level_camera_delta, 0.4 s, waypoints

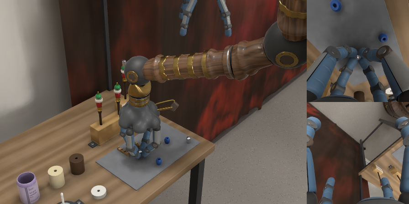R 186 574 1402, 0 100 0, -73 0 -68, 195, tips 0 -110 179, 109 0 179, 0 109 179, -109 0 179. L -39 827 989, 0 100 0, 89 0 -46, 12, tips 0 16 179, 16 0 179, 0 -16 179, -16 0 179. Camera 852, 0 55 84, 100 0 0

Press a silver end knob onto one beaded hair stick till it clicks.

R500500500500500500500 L456360531500500500488t500497498i495500498m500506497r506500497
